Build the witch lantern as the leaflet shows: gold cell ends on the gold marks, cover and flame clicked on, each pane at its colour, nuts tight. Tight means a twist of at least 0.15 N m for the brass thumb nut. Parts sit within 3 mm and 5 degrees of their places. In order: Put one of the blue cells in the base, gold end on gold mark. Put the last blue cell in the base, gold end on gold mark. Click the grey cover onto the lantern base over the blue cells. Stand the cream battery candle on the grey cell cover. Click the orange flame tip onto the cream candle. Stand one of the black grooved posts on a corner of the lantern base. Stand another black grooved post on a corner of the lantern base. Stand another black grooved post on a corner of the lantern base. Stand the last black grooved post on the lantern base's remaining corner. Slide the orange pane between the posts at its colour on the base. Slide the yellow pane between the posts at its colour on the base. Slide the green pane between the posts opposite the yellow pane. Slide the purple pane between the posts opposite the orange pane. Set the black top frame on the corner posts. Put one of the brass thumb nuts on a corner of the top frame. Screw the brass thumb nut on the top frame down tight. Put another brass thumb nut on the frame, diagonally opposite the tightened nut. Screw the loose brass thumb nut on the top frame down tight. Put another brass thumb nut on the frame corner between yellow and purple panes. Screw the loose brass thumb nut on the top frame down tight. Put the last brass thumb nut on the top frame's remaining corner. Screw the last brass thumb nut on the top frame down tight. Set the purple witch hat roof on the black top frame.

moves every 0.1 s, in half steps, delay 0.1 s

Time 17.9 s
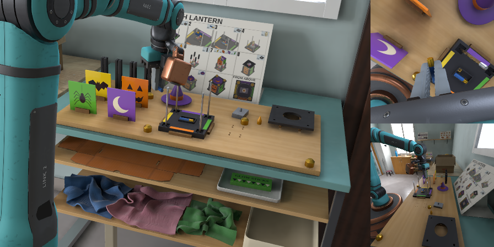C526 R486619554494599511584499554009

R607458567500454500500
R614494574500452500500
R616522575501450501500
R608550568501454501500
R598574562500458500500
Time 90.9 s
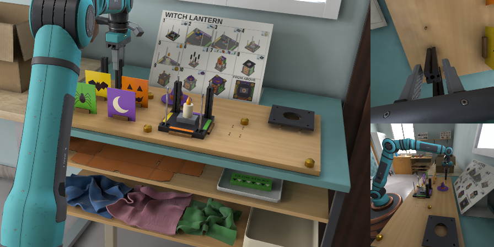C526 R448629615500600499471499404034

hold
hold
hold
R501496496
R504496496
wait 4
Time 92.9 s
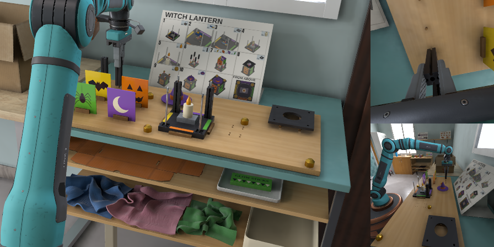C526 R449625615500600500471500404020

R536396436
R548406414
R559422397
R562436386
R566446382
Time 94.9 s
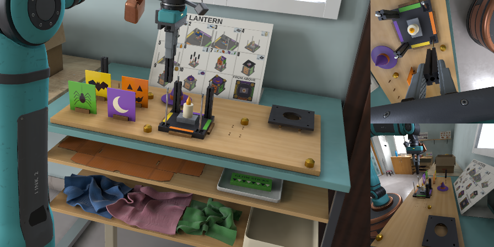C526 R493592537499600500471500404020

hold
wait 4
R497498500
hold
hold
hold
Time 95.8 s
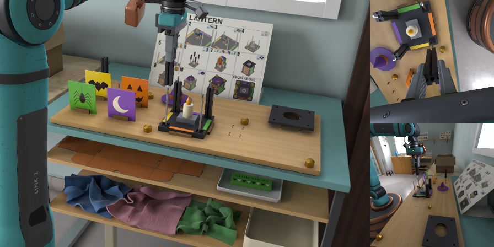C526 R493593537499600500471500404020

R499498499
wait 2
R499506499
R497512497500502500500
R498518496
R498516496
R500512497
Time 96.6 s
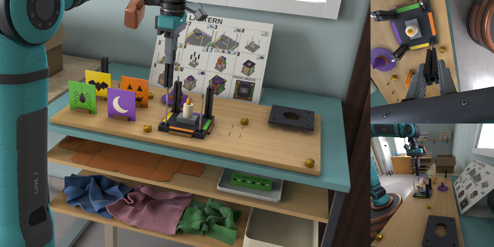C526 R493595537499600500470500405020

hold
hold
hold
hold
R499518499
R499542499
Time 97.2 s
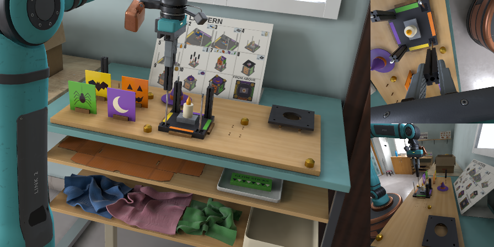C526 R493597537499600500470500405020

R499574499
R499594499
R500608497
R500606497
R500590497
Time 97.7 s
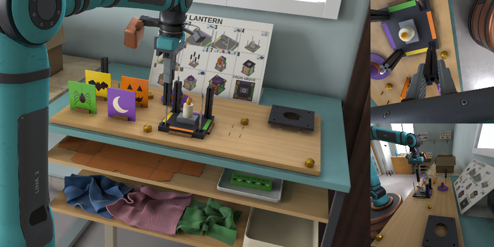C526 R493611537499600500470500405020

R500568497
R500548497
R500534497
R500520500
hold
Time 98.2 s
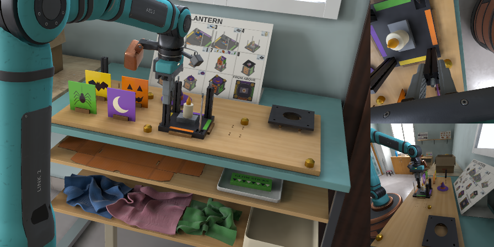C526 R493626537499600500470500405020

hold
hold
R499498499
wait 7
R499498499500500500511
hold
hold
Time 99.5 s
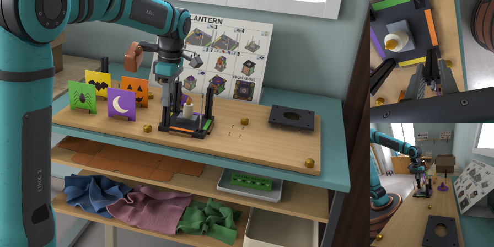C526 R493627537499600500470500405031

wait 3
R501474499
R500448500
R493410507
R483390522
R462400551
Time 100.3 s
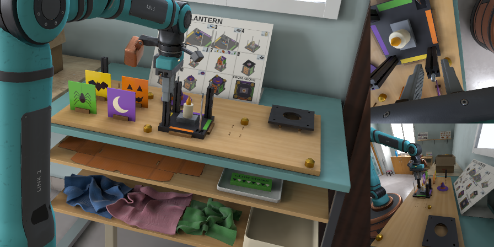C526 R493620537499600500470500405031

R442428582
R426468606
R417494616
R413512620
R411516622501500501503
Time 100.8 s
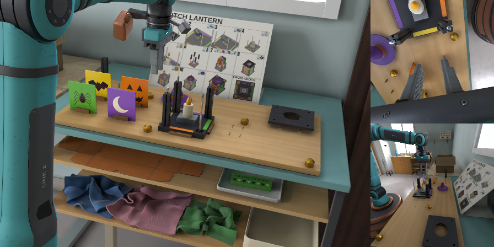C526 R482607553500600499470499405031

R411518622
R414518622
R414520622
R414520622501498499500
R414520622
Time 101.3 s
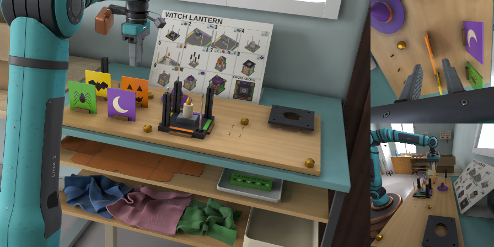C526 R465611577500600499470499405034

R413520620
R414520622
R415518620
R419518616
R426516603
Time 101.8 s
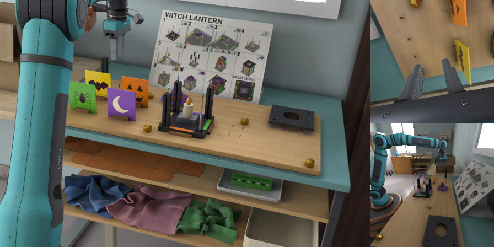C526 R447615602501600499471500404034

R439512582
R456508560
R475502534
hold
hold
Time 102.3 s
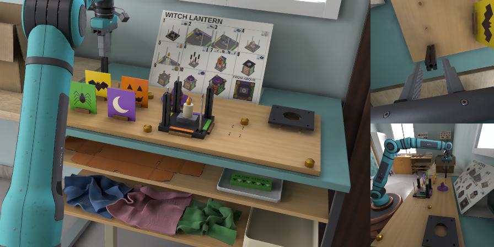C526 R435618619500600500471500404034

hold
hold
R501498499
hold
R504496498
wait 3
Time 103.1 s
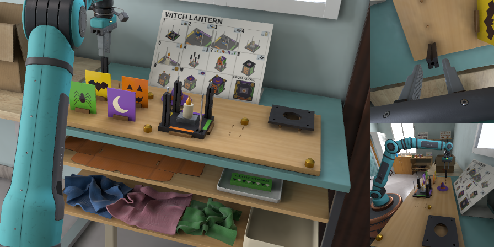C526 R435618619500600500471500404034

hold
R501514496
R501530496
R500544494
R500550497
R500544497
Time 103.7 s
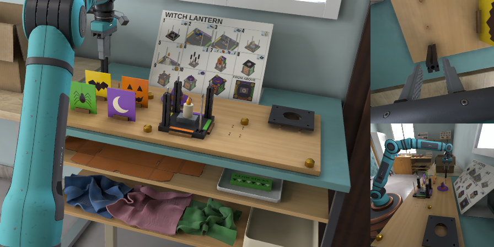C526 R435622619500600500471500404034

R501534499501498501500
R500520497
hold
R500500497500500500500
hold
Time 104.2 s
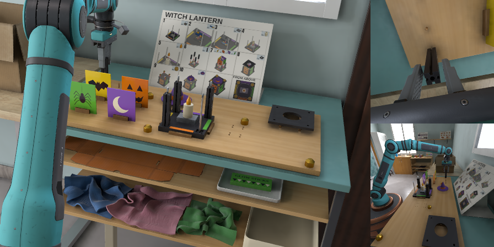C526 R435629619500600500471500404034

hold
hold
R501498499500500500467
hold
hold
hold
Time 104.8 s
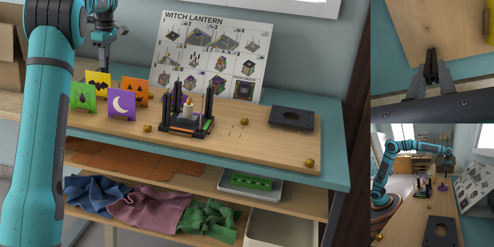C526 R435629619500600500471500404020

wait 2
R501474499
R504450496
R513416482
R529398465
R551398444
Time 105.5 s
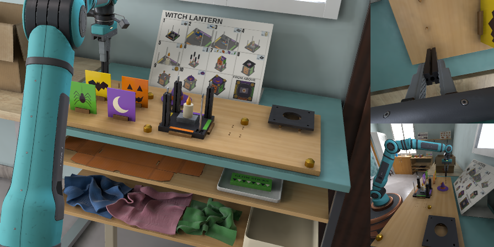C526 R436621618500600500471500404020

R568410424
R579428410
R587442404
R590452398
R593458398
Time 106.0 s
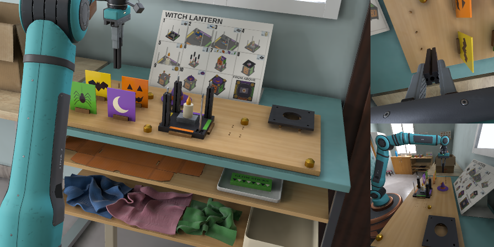C526 R450606603500600500471500404020

R592460395
R592462395500502500500
R594462396
R594462396
R593462398
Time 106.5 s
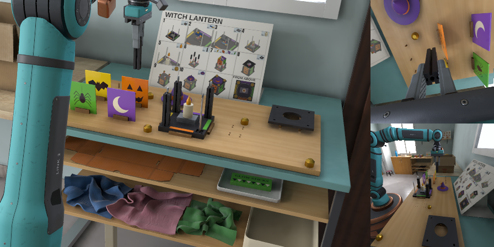C526 R469599583499600500471500404020

R591462396
R592464395
R592464395
R592464395
R591462396
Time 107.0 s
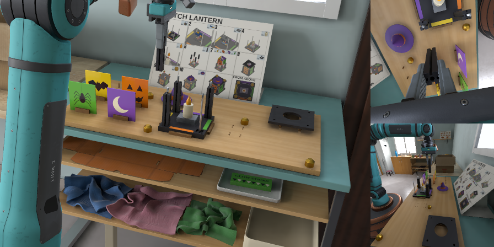C526 R488592562499600500471500404020

R591464396
R591466396
R594474396
R593484398
R583508408
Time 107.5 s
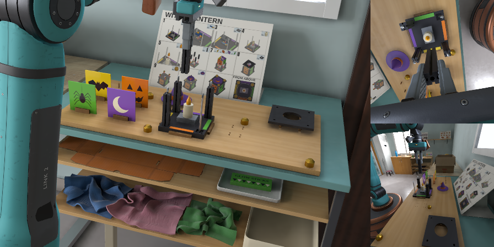C526 R507585542499600501471500404020

R568530422
R545542447
R524544470
R509530487
R501516496
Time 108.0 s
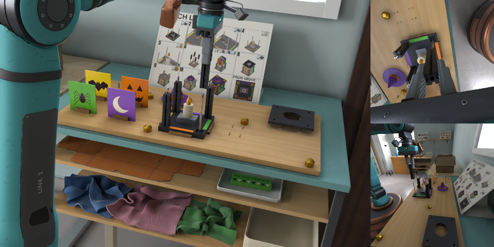C526 R518592529499600500471500404020

hold
hold
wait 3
R494498500
hold
hold
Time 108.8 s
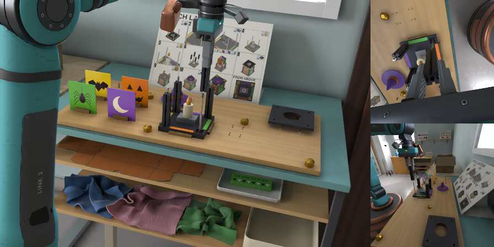C526 R518593529500600500471500404020

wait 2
R497504497
R497512497
R497518497
R497518500
hold
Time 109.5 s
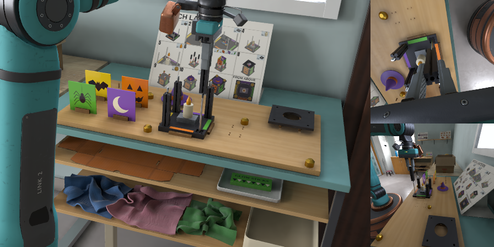C526 R518595529500600500471500404020

R499504499
hold
hold
hold
R499518499
R499542499
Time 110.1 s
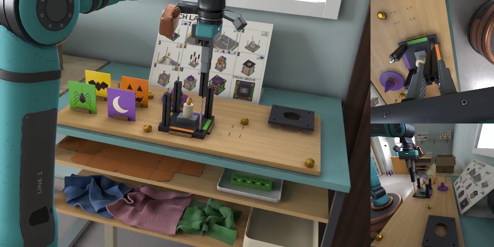C526 R518597529500600500471500404020

R499574499
R497596500
R497606500
R499606499
R499588499
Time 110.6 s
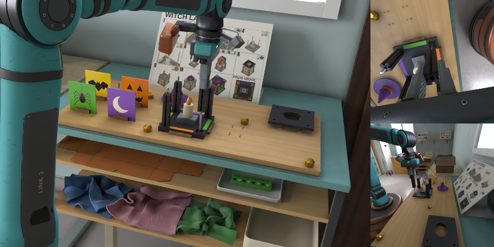C526 R518611529500600500471500404020

R497568497
R497546497
R497532497
R499520499
hold
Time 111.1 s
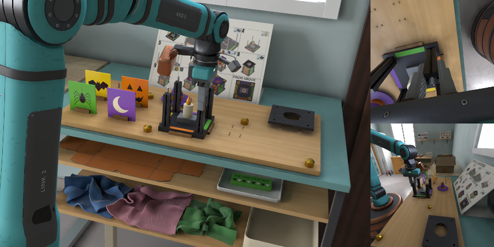C526 R518626529500600500471500404020

hold
hold
R499498499
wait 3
R499498499500500500511
hold
hold
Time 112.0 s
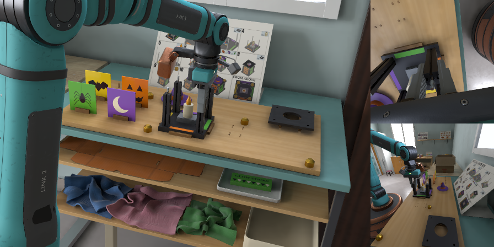C526 R518627529500600500471500404028

hold
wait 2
R499476499
R497452500
R490416505
R481394515
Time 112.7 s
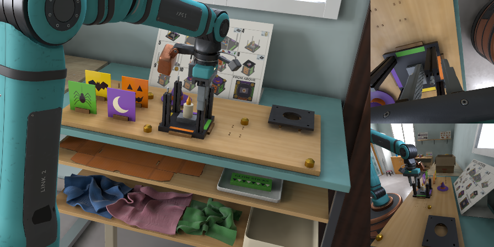C526 R518623529500600500471500404031

R456402536
R432428560
R412470579503500500500
R403500590
R398518591
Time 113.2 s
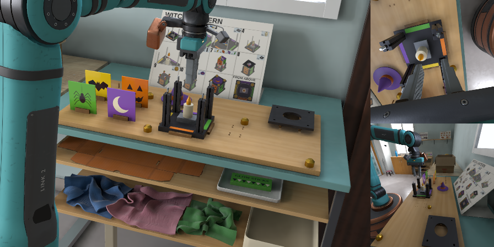C526 R507608539500600500471500404031

R397526593503500500488
R396528594
R396530594503500500500
R394528593503500500500
R397530593503500500500
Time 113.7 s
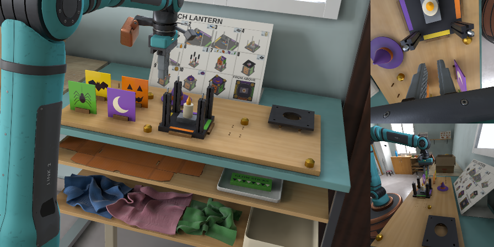C526 R486613558501600501470502404019

R402528587
R413526578503500500500
R431520562503500500500
R448514545
R470506527
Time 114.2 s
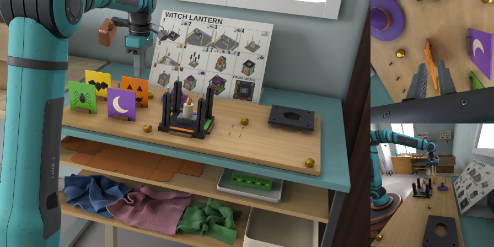C526 R469619574501600502470503405019

hold
hold
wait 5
R503498497
hold
hold
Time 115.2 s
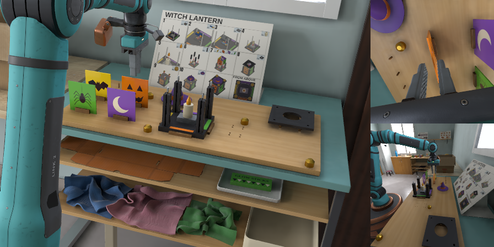C526 R466620577501600503471503405019

R500498497
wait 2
R500512497503500500500
R498528496
R498542496
R499546499
